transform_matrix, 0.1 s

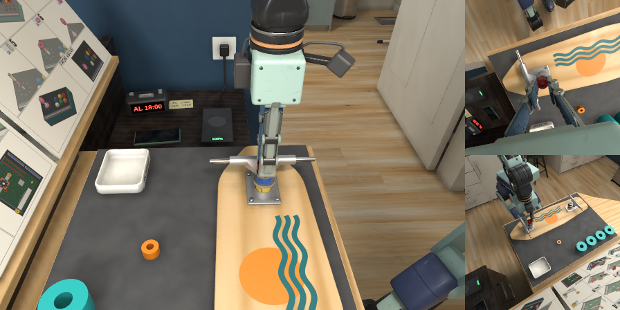R 414 -239 105, 0 0 -100, 31 95 0, 23. Base. Camera 603 149 466, -25 -73 -64, -95 32 0
matrix: -0.951 0.309 -0.002 0.414 0.309 0.951 -0.002 -0.239 0.001 -0.003 -1.000 0.105; gripper: 0.023
base: 0.000 0.000 0.000

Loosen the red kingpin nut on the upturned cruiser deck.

matrix: -0.961 0.275 0.004 0.415 0.275 0.961 0.004 -0.239 -0.003 0.005 -1.000 0.106; gripper: 0.035
